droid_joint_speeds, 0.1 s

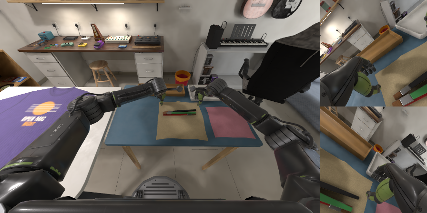R joints 54 43 -55 91 -140 70 -138, 593 -246 828, 0 0 -100, 100 -2 0, 42, tips 15 18 124, 21 75 125, 4 75 125, -12 76 122, -27 78 109. L joints 73 12 -83 77 39 -74 69, 593 -10 832, 0 0 -100, -100 2 0, 42, tips 15 -18 124, 21 -75 125, 4 -76 125, -12 -75 122, -28 -77 110. Torso joints 367. Base. Head 0 49. Camera 102 0 1333, 66 0 -75, 0 -100 0

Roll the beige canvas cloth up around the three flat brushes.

[-0.02, 0.00, -0.01, 0.03, -0.02, -0.01, 0.03, 0.57, 0.000, 0.000, 0.000, 0.000, 0.000, 0.000, 0.000, 0.000, 0.000, 0.000, 0.000, 0.000, 0.000, 0.000, 0.000, -0.04, 0.01, -0.01, -0.02, -0.03, 0.04, 0.01, 0.56, 0.000, 0.000, 0.000, 0.000, 0.000, 0.000, 0.000, 0.000, 0.000, 0.000, 0.000, 0.000, 0.000, 0.000, 0.000, 0.000, 0.000, 0.000, 0.00, 0.00, 0.00]
